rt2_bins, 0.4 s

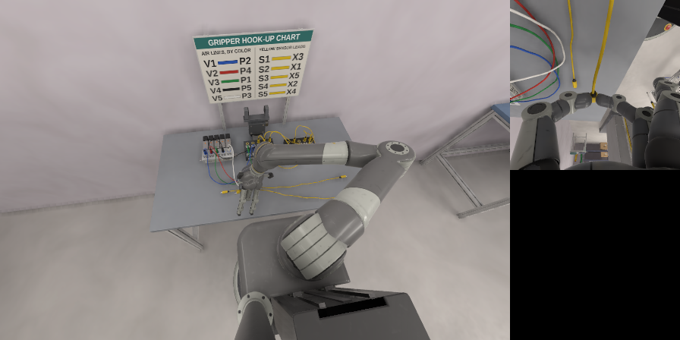R 378 156 961, -4 41 -91, -100 -7 1, 5, tips 0 -17 158, 30 106 171, 0 11 161, -30 105 172. Base. Camera 7 146 1763, 51 -8 -86, -15 -99 0

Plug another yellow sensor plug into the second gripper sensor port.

0 183 112 145 76 110 154 255 128 130 127 128 128 128 128 126 126 128 128 128 128 128 128
